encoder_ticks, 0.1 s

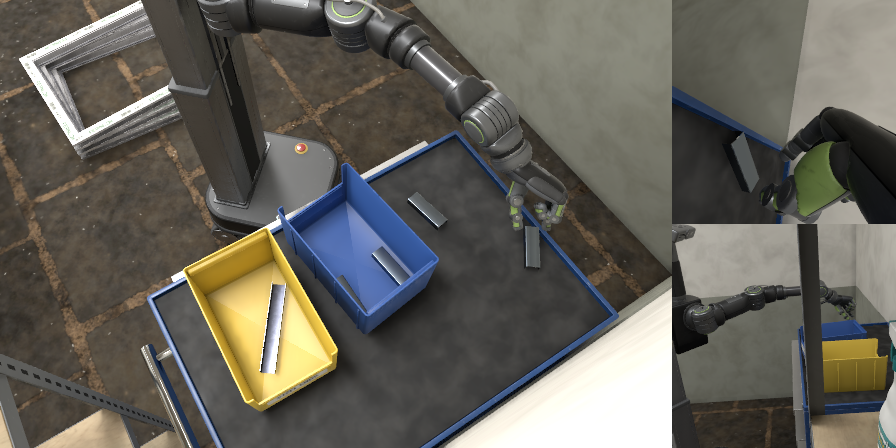R joints 99 -2 -78 41 -94 39 115, 696 -420 71, 10 -60 -80, 99 16 0, 21, tips 16 24 113, 18 73 113, 7 50 71, -12 46 64, -26 44 58. Torso joints 783. Camera 473 -899 908, -12 43 -90, 97 24 -1
3173,2024,1160,2517,980,2494,3352,21,16,24,113,18,73,113,7,50,71,-12,46,64,-26,44,58,783

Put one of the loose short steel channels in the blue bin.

3160,2040,1156,2487,975,2491,3371,21,17,24,113,18,76,113,7,50,71,-12,46,64,-26,44,58,783
